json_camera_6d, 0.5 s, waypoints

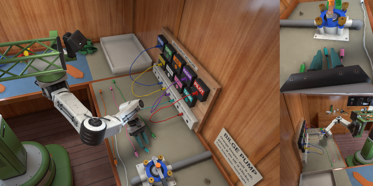R 23 292 1131, 42 91 8, -79 41 -46, 30. Base. Camera 1865, 5 -70 -71
{"arm": {"position": [0.023, 0.292, 1.131], "rotation": [0.452, -0.127, -0.883, -0.788, 0.406, -0.462], "gripper": 0.030}, "base": [0.000, 0.000, 0.000]}

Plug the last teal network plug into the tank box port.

{"arm": {"position": [0.039, 0.323, 1.151], "rotation": [0.453, -0.127, -0.882, -0.787, 0.408, -0.463], "gripper": 0.030}, "base": [0.000, 0.000, 0.000]}
